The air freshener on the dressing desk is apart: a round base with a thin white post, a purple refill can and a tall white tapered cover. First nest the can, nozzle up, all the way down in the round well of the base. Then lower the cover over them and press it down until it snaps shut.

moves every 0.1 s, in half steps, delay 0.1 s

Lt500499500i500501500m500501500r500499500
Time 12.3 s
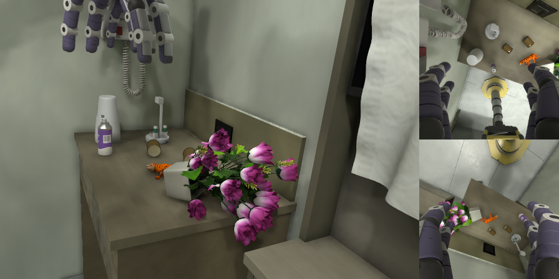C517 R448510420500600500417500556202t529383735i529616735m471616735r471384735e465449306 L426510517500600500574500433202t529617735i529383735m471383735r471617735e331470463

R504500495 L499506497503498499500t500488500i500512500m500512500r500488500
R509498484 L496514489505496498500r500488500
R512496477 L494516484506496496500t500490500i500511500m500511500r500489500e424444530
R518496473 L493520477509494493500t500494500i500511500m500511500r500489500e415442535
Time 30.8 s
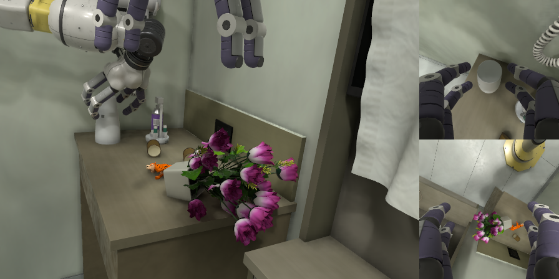C517 R484505367500600500417500556202t529383735i529616735m471616735r471384735e479463257 L411566530450574546567499574091t529558735i529441735m471441735r471559735e337495473

Lt500488500i500512500m500512500r500487500
Lt500488500i500512500m500512500r500487500
Lt500487500i500512500m500512500r500487500
Lt500487500i500512500m500512500r500487500
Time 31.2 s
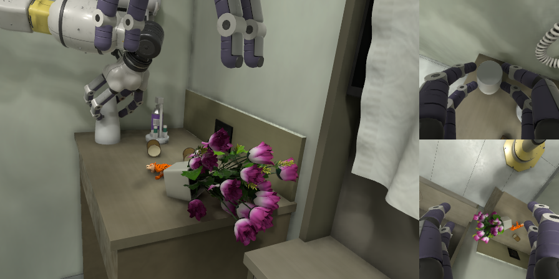C517 R484505367500600500417500556202t529383735i529616735m471616735r471384735e479463257 L410567530450574545567500574065t529544735i529454735m471454735r471545735e336496475

Lt500494500i500512500m500499500r500499499
Lt500495498i500506498m500510497r500490497
Lt500484494i500521492m500528491r500473491
Lt500473489i500536485m500543484r500457484
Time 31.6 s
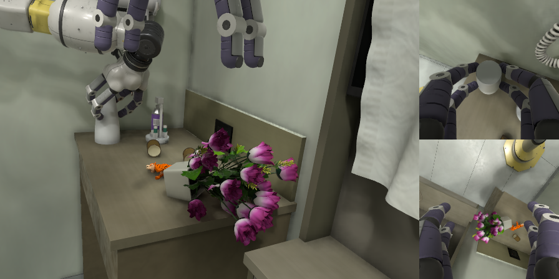C517 R484505367500600500417500556202t529383735i529616735m471616735r471384735e479463257 L410567530450574545567500574048t529536735i529463735m471457735r471542735e336495474

Lt500470488i500541483m500547482r500453481
Li500540484
Lm500547482
L500498500500502500500
L500482500500508500500
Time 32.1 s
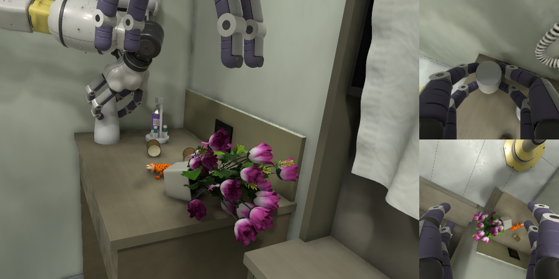C517 R484505367500600500417500556202t529383735i529616735m471616735r471384735e479463257 L410567530450574545567500574043t530533734i529465733m471458734r471539735e336495475

L501462498500516500500
L506436496500526500500
L511420496500532500500
L517414496500536500500
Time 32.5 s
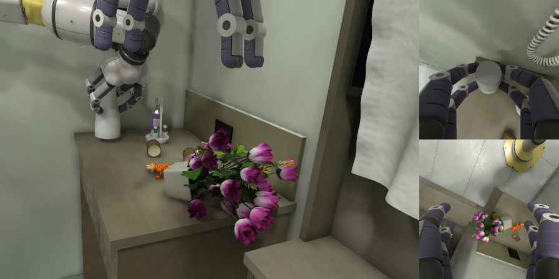C517 R484505367500600500417500556202t529383735i529616735m471616735r471384735e479463257 L411560530456574551575500566043t530533734i529465733m471458734r471539735e332488476

L525416498498536499500
L530422500498536499500e468444493
L535426500500536500500
L539428502500538500500
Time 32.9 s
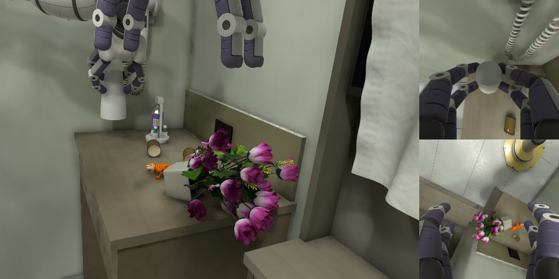C517 R484505367500600500417500556202t529383735i529616735m471616735r471384735e479463257 L417542530471574561590500543043t530533734i529465733m471458734r471539735e324475475

L542432503501538498500
L545440507501536498500
L550446506501538498500
L553456508501538498500
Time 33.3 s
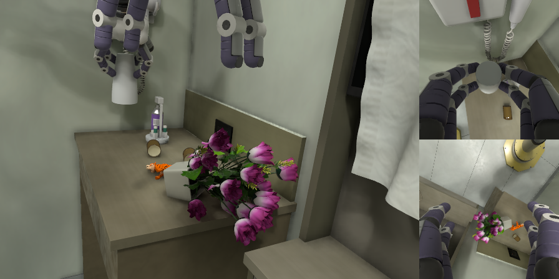C517 R484505367500600500417500556202t529383735i529616735m471616735r471384735e479463257 L427527531489573567599501516043t530533734i529465733m471458734r471539735e319467474

L555464513501538498500
L557472518501540498500
L557482520499538497500
L557492525500538496500
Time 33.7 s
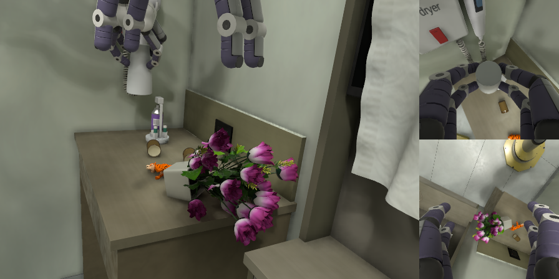C517 R484505367500600500417500556202t529383735i529616735m471616735r471384735e479463257 L440519534507574567599502488043t530533734i529465733m471458734r471539735e316466476

L556500527500538496500
L546508524502532496500
L532510521502522496500
L518506510502512496500
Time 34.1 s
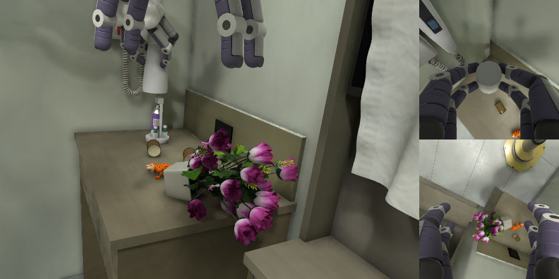C517 R484505367500600500417500556202t529383735i529616735m471616735r471384735e479463257 L452518538524574562593501463043t530533734i529465733m471458734r471539735e315470480

hold
hold
hold
hold
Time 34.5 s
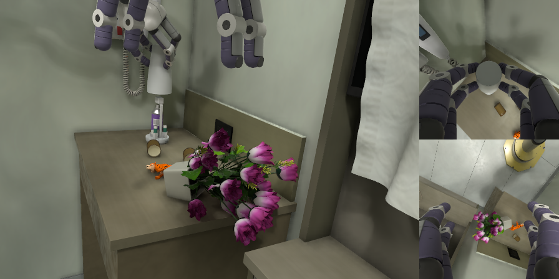C517 R484505367500600500417500556202t529383735i529616735m471616735r471384735e479463257 L454519540528574561591500458043t530533734i529465733m471458734r471539735e313471482

hold
L502516501497502501500
L504530502495502502500
L503544503495500502500
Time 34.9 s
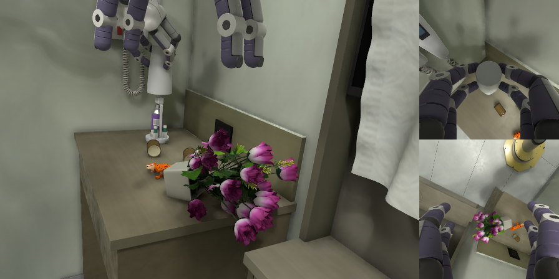C517 R484505367500600500417500556202t529383735i529616735m471616735r471384735e479463257 L454519540528574561591500458043t530533734i529465733m471458734r471539735e313471482

L501548503496500500500
L500556500
L499566502
L501570498
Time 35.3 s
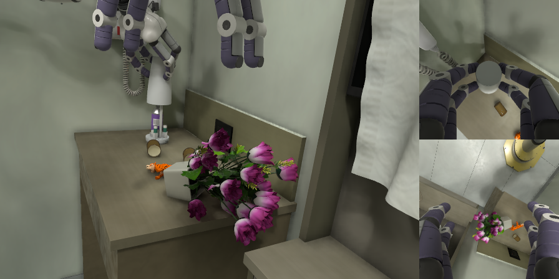C517 R484505367500600500417500556202t529383735i529616735m471616735r471384735e479463257 L454529540528576559590500457043t530533734i529465733m471458734r471539735e313476485

L501566498e499518513
L500558500e500514509
L500550500
L498540499
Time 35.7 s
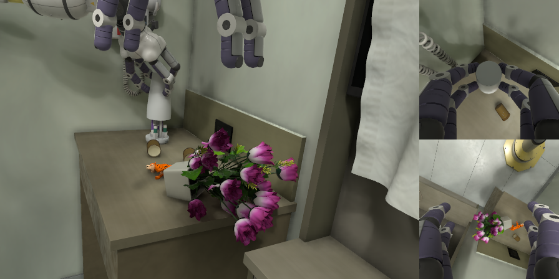C517 R484505367500600500417500556202t529383735i529616735m471616735r471384735e479463257 L455543540528576559590500457043t530533734i529465733m471458734r471539735e313480488

L498534499
L498532499
L500528500
L500516500499500502500
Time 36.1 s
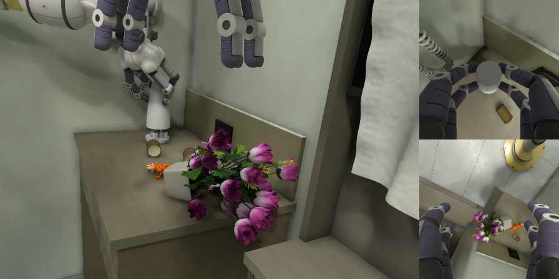C517 R484505367500600500417500556202t529383735i529616735m471616735r471384735e479463257 L454553540528576559590499457043t530533734i529465733m471458734r471539735e313483490

hold
hold
Lt499472489m501547481r501454481
Lm501547481r501454481
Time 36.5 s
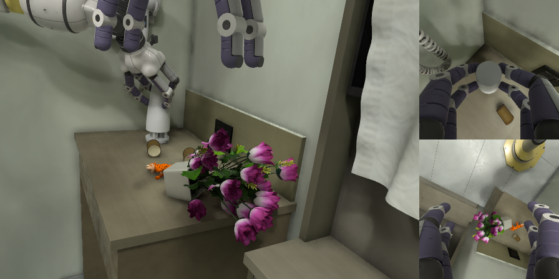C517 R484505367500600500417500556202t529383735i529616735m471616735r471384735e479463257 L454555540528576558590500457043t530533734i529465733m471458734r471539735e313484490

Li501539484m501547481r501454481
hold
L501504498500496500500
L503508499500492500500i501539485m501547481r501454481
L503512499
L500510500500496500500
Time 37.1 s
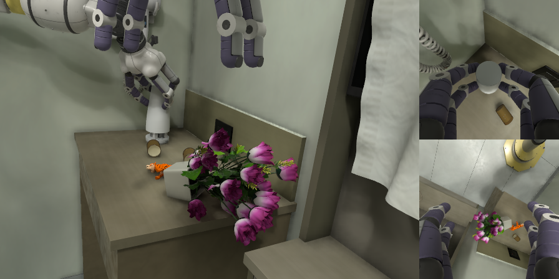C517 R484505367500600500417500556202t529383735i529616735m471616735r471384735e479463257 L455556540526577559592500460043t530534734i529465733m471458734r471539735e315484489

L498510499
L500510500
L499512502
L499512502
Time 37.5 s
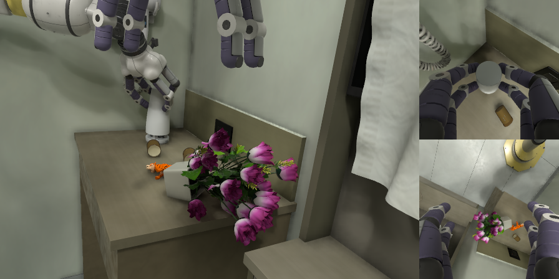C517 R484505367500600500417500556202t529383735i529616735m471616735r471384735e479463257 L455558540525577559592500461043t530534734i529465733m471458734r471539735e316485489

L499510502
L500510500
L500512500
L500512500
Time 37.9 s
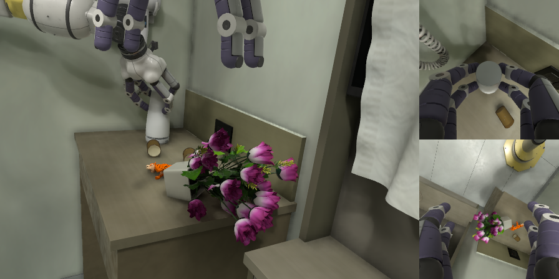C517 R484505367500600500417500556202t529383735i529616735m471616735r471384735e479463257 L454560540525577559592500461043t530534734i529465733m471458734r471539735e316486489

L499510502
L497510501
L500516500
L500520500
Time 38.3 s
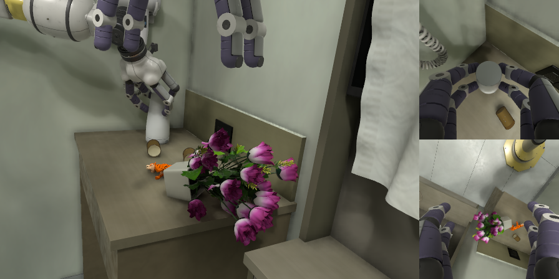C517 R484505367500600500417500556202t529383735i529616735m471616735r471384735e479463257 L454562540525576560592500461043t530534734i529465733m471458734r471539734e316487490

L500524500
L500528500
L500532500t500472489i500540484m500546483r500455482
L500534500
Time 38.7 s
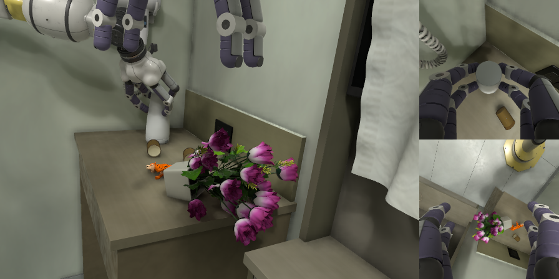C517 R484505367500600500417500556202t529383735i529616735m471616735r471384735e479463257 L454562540525576560592500461043t530533733i529465733m471458734r471539734e316487490

L500540500
L500544500
L501504503500500500500
R503502503
hold
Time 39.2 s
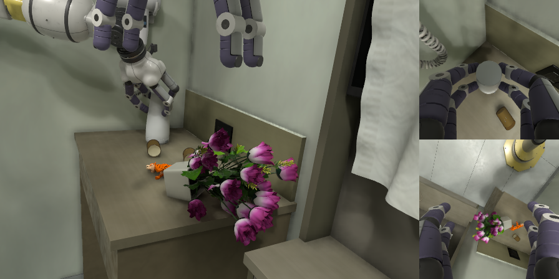C517 R484505367500600500417500556202t529383735i529616735m471616735r471384735e479463257 L454562540525576560592500461043t530533733i529465733m471458734r471539734e316487490

L500504500
L500506500500500500500
hold
hold
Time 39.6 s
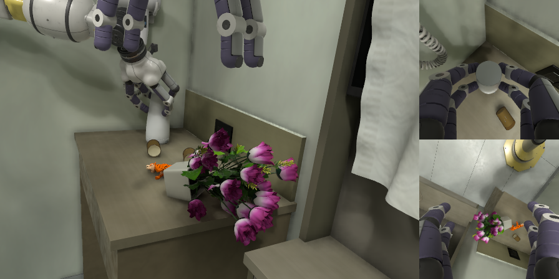C517 R484505367500600500417500556202t529383735i529616735m471616735r471384735e479463257 L454562540525576560592500461043t530533733i529465733m471458734r471539734e316487490

L500502500
L500500500
L500496500
L498492499500500500500
L500492500
L500492500
hold
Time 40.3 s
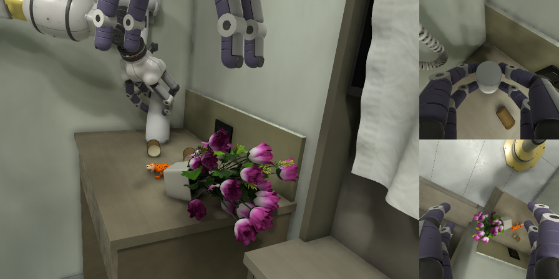C517 R484505367500600500417500556202t529383735i529616735m471616735r471384735e479463257 L454561540525576560592500461043t530533733i529465733m471458734r471539734e316487490

hold
L500502500
L500504500t499479492i500531489m500535488r500465488
Lt500493498i500511497m500512497r500488497
Lt500501500i500499500m500499500r500501500
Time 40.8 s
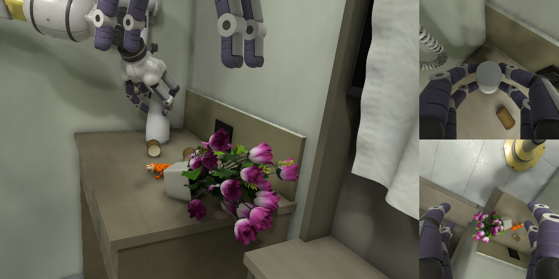C517 R484505367500600500417500556202t529383735i529616735m471616735r471384735e479463257 L454562540525576560592500461043t530534733i529465733m471458734r471539734e316487490

Lt500503500i500497500m500497500r500503500
Lt500504500i500496500m500496500r500504500
Lt500519500i500483500m500484500r500516499
Lt500528500i500472500m500475500r500525499
